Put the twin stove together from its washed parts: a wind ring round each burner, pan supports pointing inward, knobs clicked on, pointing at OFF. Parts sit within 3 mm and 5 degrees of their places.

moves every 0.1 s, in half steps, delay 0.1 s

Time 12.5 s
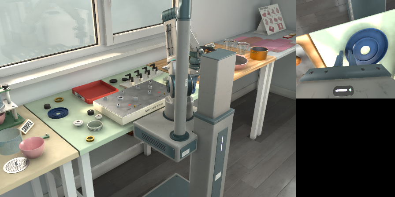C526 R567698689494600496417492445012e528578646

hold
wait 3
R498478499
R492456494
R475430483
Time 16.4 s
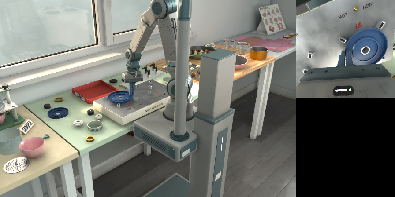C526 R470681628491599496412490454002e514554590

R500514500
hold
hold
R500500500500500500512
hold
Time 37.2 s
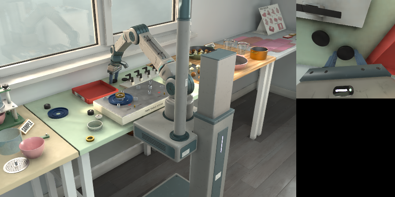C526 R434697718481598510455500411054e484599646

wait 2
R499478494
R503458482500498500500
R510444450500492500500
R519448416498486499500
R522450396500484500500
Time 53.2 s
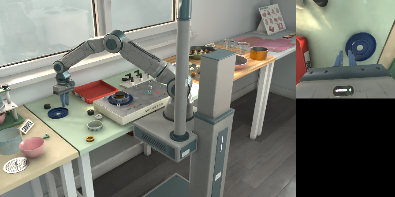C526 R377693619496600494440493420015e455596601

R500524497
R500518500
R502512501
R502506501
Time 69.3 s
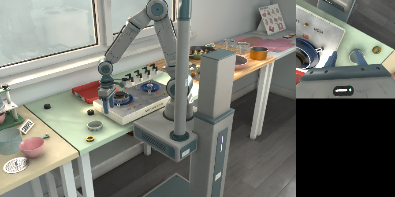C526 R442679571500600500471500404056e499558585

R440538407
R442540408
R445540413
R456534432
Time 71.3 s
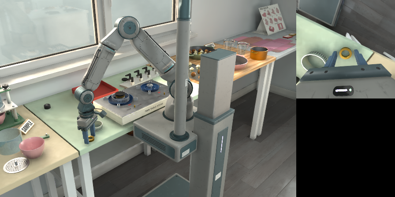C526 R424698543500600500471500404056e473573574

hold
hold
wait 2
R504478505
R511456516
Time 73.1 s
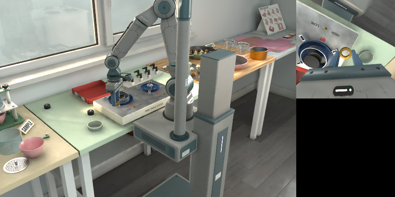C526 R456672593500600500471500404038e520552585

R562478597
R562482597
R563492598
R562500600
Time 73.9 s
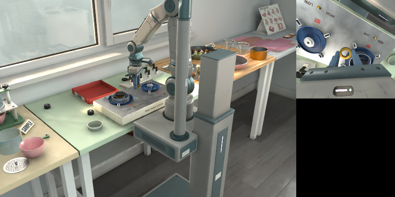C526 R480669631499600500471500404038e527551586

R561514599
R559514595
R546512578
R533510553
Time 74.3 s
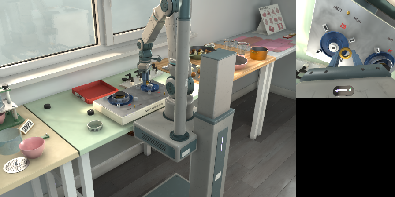C526 R494672653500600500471500404038e524553598

R515506527
R506502509
hold
hold
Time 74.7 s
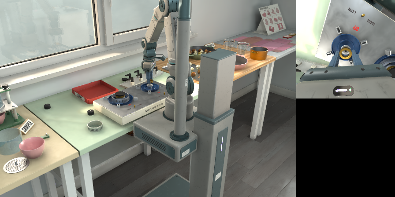C526 R497673658500600501471501404038e523554600

R498512499
R498524499
R500526500
R500518500
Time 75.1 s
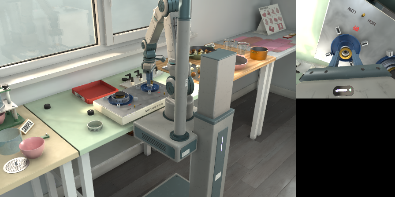C526 R497676658500600501471501404038e522555603

hold
hold
R500504500500500500512
hold
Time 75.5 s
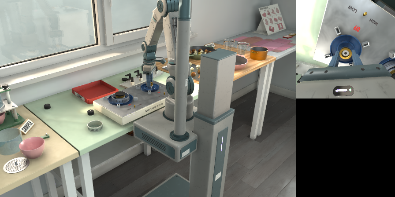C526 R497678658500600501471501404038e521555603

hold
hold
R501498498
hold
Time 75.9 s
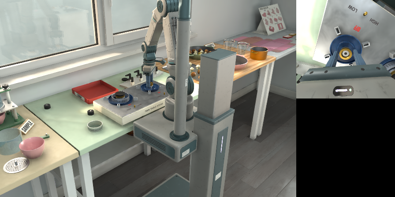C526 R497678658500600501471501404050e521555604

hold
hold
R496480505
R490462513
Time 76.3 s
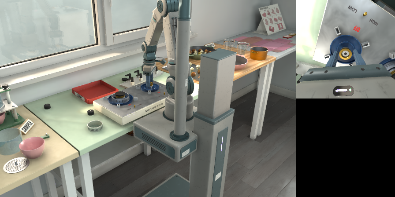C526 R497678658500600501471501404050e521555603

R472462544500504500500
R451476574498506499508
R440492592498506499500
R439500594500508500500
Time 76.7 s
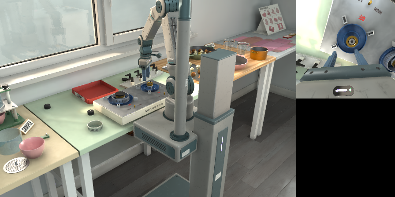C526 R490671669501600500469500405058e519556606

R439506594502508501500
R437510596500508500500
R437512596500506500500
R439512594502506501500
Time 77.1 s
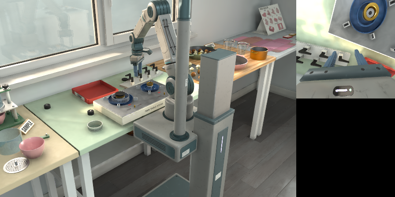C526 R476672691501600500463500407058e507566625

R439512594502506501500
R439514594502508501500
R440520592502508501500
R442528589502506501500
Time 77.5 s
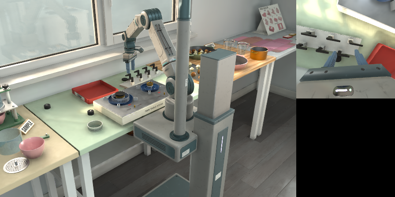C526 R463675710500600500458500409058e498580639

R449550577500506500500
R457570563
R472566544502504501500
R484548528
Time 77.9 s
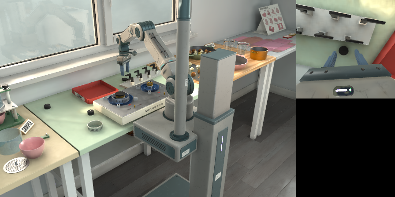C526 R454687724501600499455500411058e491598651

R493524512
hold
hold
hold
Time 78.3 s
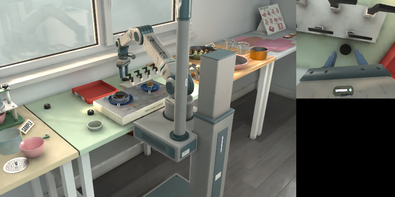C526 R453691725500600500455500411058e491601652

hold
R500512500
R503524500
R503532500
R501528498
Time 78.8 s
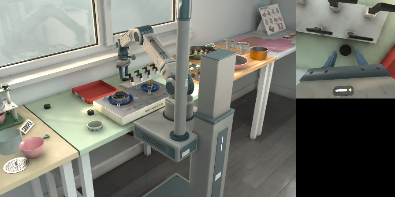C526 R453693725500600500455500411058e491602653

R500520500
R500512500
hold
R500502500
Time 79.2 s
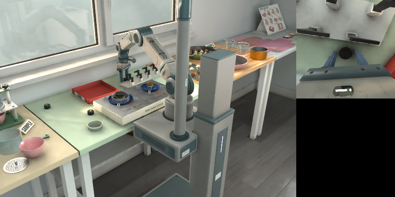C526 R453697725500600500455500411058e490604653

R500500500500500500471
hold
hold
hold
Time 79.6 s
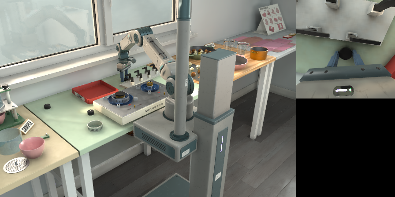C526 R453698725500600500455500411041e490604653

hold
hold
R500480500
R500458500
R504436495
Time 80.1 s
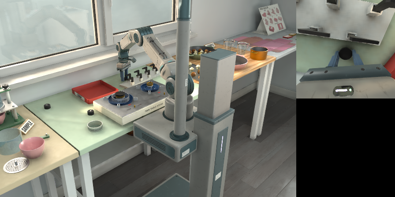C526 R453694725500600500455500411041e491602653

R509426484500504500500
R521422466500508500500
R536424447500512500500
R547442428498516499500
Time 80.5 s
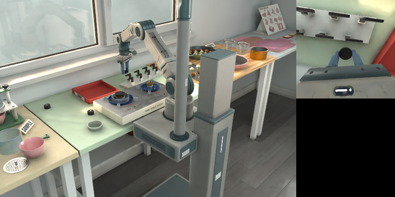C526 R456681720500600501452500412041e493594648

R556462417498518499500
R558478411498520499500
R558484411500520500500
R558486411500520500500
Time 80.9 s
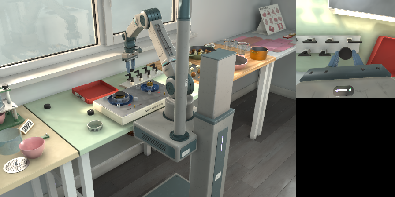C526 R469673701500600501439500421041e502572631

R559486409500520500500
R559486409497520500500
R559486409497520500500
R559490412498520499500
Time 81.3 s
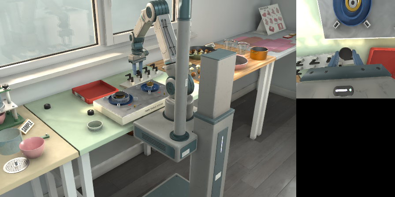C526 R481670682499600500428499431041e510561616

R559492412500520500500
R557500412500520500500
R554506416498518499500
R542510434498514499500
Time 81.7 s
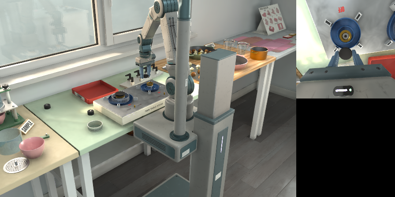C526 R493670664499600501419500441041e520555603

R530508455500510500500
R514504478
hold
R500500500498500499500
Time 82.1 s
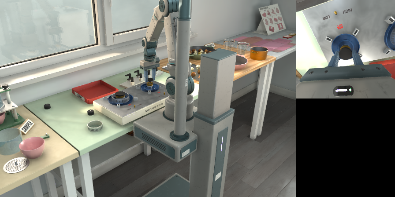C526 R497672658499600501416500445041e523553598

hold
hold
R502512501
R502524501
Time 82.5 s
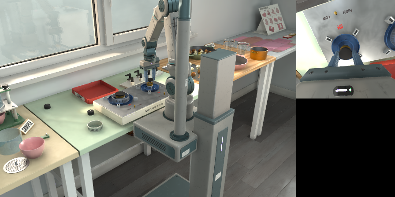C526 R497672658499600500416500445041e523554599

R502526501
R500518500
R500510500
hold
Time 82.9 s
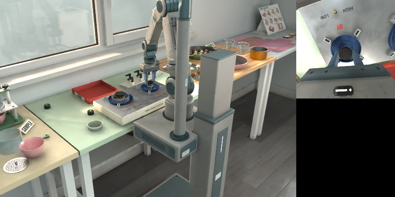C526 R497676658499600500416500445041e520554602

hold
R500502500500500500513
hold
hold
hold
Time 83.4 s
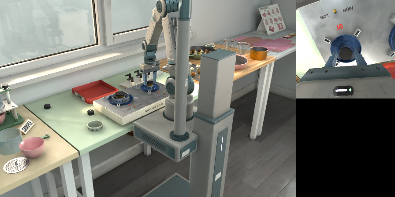C526 R497677658500600500416500445054e520555602

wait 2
R498480499
R492462491
R471458465
R450468437500500500537
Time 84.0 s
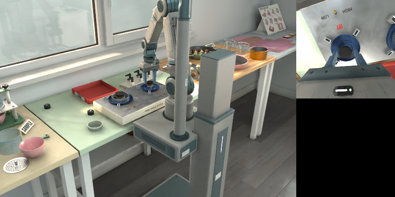C526 R497673658499600500416500445054e522554599

R436480419
R434490415
R431496415
R431500415
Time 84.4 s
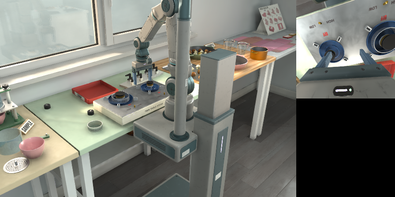C526 R483668640500600500416500445091e526552589

R433500414
R433500414500500500500
R431500415
R431500415
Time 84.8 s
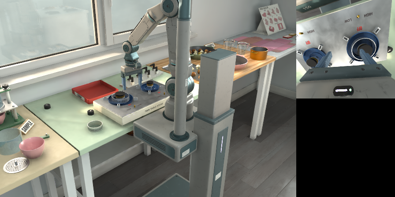C526 R469668622500600501416500445091e524552586

R431502415
R431506415
R433514416
R433520416
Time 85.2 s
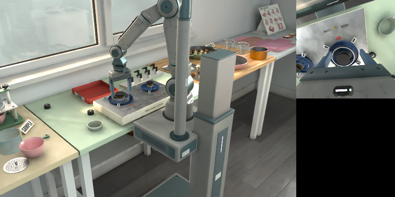C526 R456669607500600500416500445091e519552586

R435526418
R435530418
R436536419
R438542420
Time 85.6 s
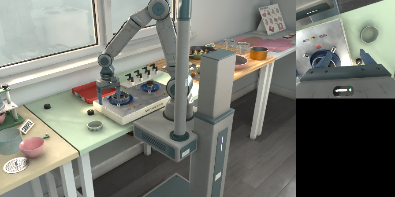C526 R443674589500600500416500445091e507555587

R440550427
R445552433
R459546449
R474534465
